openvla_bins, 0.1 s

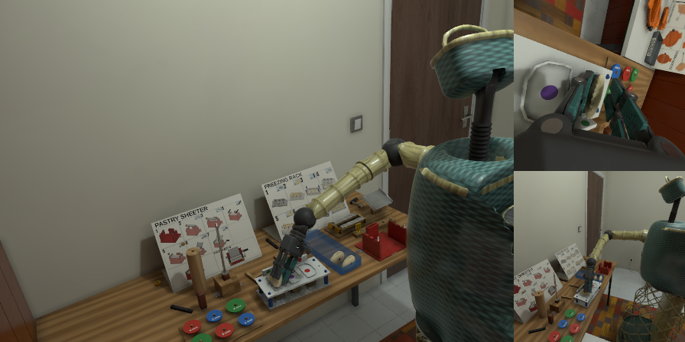R 88 389 1466, -42 90 -15, -74 -43 -51, 31. Base. Camera 1046, -11 -92 -39

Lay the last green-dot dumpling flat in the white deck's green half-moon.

128 128 128 128 128 128 79 128 128 128
